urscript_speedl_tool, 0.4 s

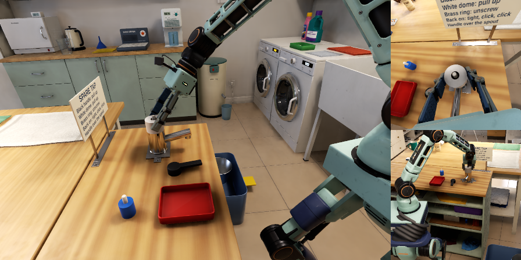R -144 307 600, -58 78 -25, -39 0 92, 56. Base. Camera 1206, -2 50 86, 100 4 0

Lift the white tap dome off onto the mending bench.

speedl(in_tool([0.023, 0.001, -0.024, 0.00, 0.00, 0.00]), a=5)
rq_move(168)
set_base([0.000, 0.000, 0.000])
